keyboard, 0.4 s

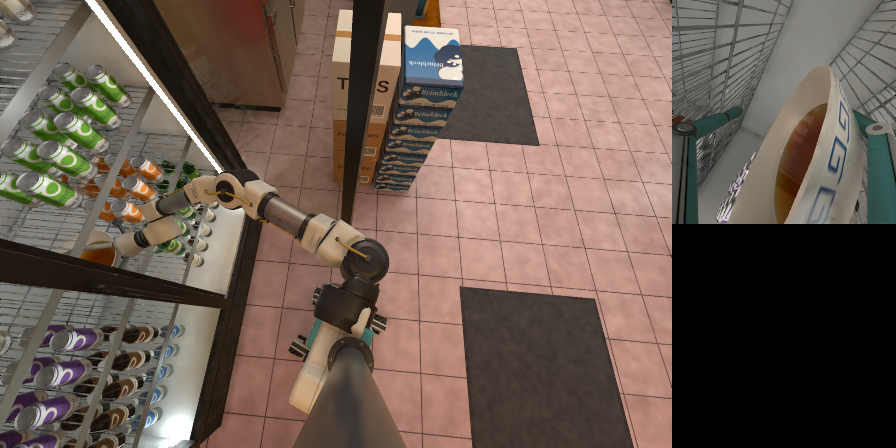R -825 823 174, -92 7 -39, 7 100 3, 140, tips 0 -76 199, 66 38 200, -67 38 200. Base. Head -66 69. Camera 942, 0 93 36, 100 0 0

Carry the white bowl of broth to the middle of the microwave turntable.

> d23 r2 w22 e1 x15 middle 1 0 -1
